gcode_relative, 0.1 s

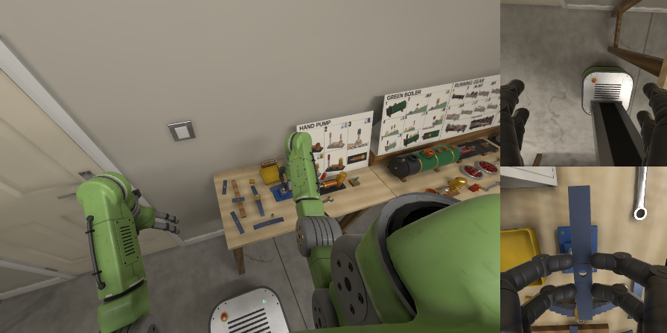R 493 -322 93, -1 -1 -100, -100 2 1, 14, tips 18 -16 130, 18 14 131, -18 15 130, -18 -16 131. L 403 222 178, 0 0 -100, 0 -100 0, 126, tips 18 74 147, 18 -74 147, -18 -74 147, -18 74 147. Base. Camera 107 -23 775, 61 -19 -77, -30 -95 0

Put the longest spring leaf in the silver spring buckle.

T1 G91 G1 X0.6 Y1.6 Z-9.0 A0.0 B0.0 C0.0 S0.1
